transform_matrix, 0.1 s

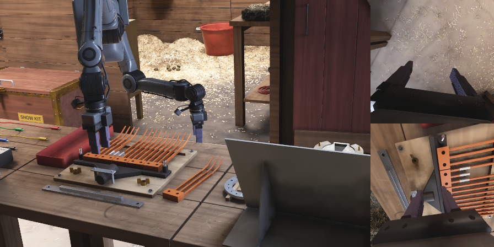R 3 -698 951, -1 -1 -100, 51 86 -1, 44. L 385 -72 699, 0 0 -100, 0 100 0, 94. Base. Camera 143 -2182 1561, 8 93 -35, 99 -11 -6
right matrix: -0.860 0.510 -0.005 0.003 0.510 0.860 -0.005 -0.698 0.002 -0.007 -1.000 0.951; gripper: 0.044
left matrix: -1.000 0.001 0.000 0.385 0.001 1.000 0.001 -0.072 0.000 0.001 -1.000 0.699; gripper: 0.094
base: 0.000 0.000 0.000

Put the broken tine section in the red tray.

right matrix: -0.861 0.509 -0.002 0.013 0.509 0.861 0.000 -0.659 0.002 -0.001 -1.000 0.933
left matrix: -1.000 0.001 0.000 0.385 0.001 1.000 0.000 -0.072 0.000 0.000 -1.000 0.699
